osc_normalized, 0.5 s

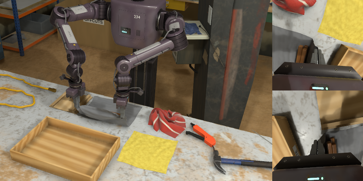R 543 -141 85, 0 0 -100, -100 10 0, 2. L 544 126 101, 0 0 -100, 97 23 0, 2. Base. Camera 1833 669 1114, -80 -29 -53, -37 93 3

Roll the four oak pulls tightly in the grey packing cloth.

[-0.210, -0.007, 0.054, 0.002, 0.000, -0.069, 0.95, -0.264, 0.015, 0.065, -0.001, 0.009, -0.086, 0.93, 0.000, 0.000, 0.000]
